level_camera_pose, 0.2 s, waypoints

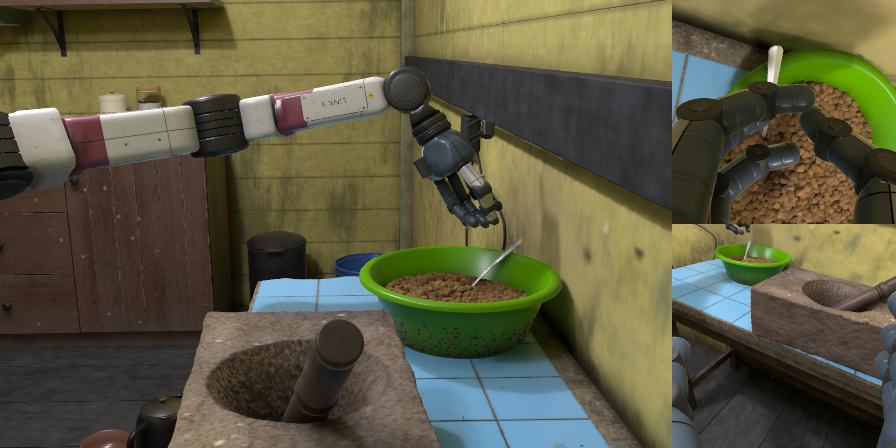R -389 210 590, 89 8 46, 46 -19 -87, 126, tips 0 -75 145, 23 74 147, 0 74 147, -23 74 147. L 231 261 1096, 50 83 -24, 14 -35 -92, 18, tips 0 20 145, 23 8 133, 0 -17 147, -23 5 136. Camera 416, 0 24 97, 100 2 0
R403553397589508546546481413126t500500500i500500500m500500500r500500500 L558565524550583476514465408018t500500500i500500500m500500500r500500500

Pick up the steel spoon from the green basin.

R403554397589508546546481413126 L558565524551582475513463408018
